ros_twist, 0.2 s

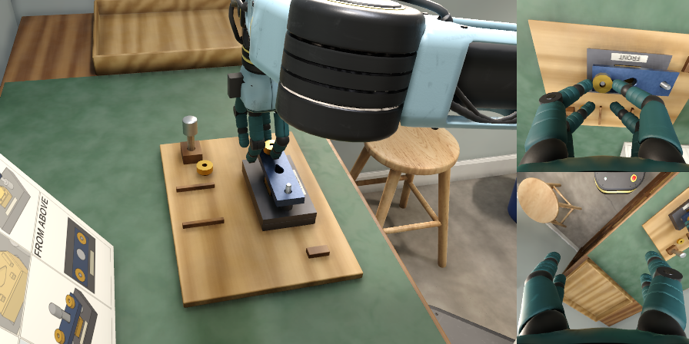R 499 -147 1115, 0 0 -100, 0 100 0, 112, tips 19 -66 131, 19 66 131, -19 66 131, -19 -66 131. L 454 186 887, 0 0 -100, -71 70 0, 24, tips 19 19 131, 19 -21 131, -19 -19 131, -19 19 131. Camera 179 743 1334, 34 -70 -63, -88 -47 4

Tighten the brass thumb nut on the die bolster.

right_twist: {linear: {x: 0.000, y: 0.000, z: 0.000}, angular: {x: 0.00, y: 0.00, z: 0.00}}
right_gripper: {position: 0.112}
right_thumb: {thumb_x: 0.000, thumb_y: 0.000, thumb_z: 0.000}
right_index: {index_x: 0.000, index_y: 0.000, index_z: 0.000}
right_middle: {middle_x: 0.000, middle_y: 0.000, middle_z: 0.000}
right_ring: {ring_x: 0.000, ring_y: 0.000, ring_z: 0.000}
left_twist: {linear: {x: 0.000, y: 0.000, z: 0.000}, angular: {x: 0.00, y: 0.00, z: 0.00}}
left_gripper: {position: 0.023}
left_thumb: {thumb_x: 0.000, thumb_y: 0.020, thumb_z: 0.001}
left_index: {index_x: 0.000, index_y: -0.016, index_z: 0.000}
left_middle: {middle_x: 0.000, middle_y: 0.013, middle_z: 0.000}
left_ring: {ring_x: 0.000, ring_y: -0.013, ring_z: 0.000}
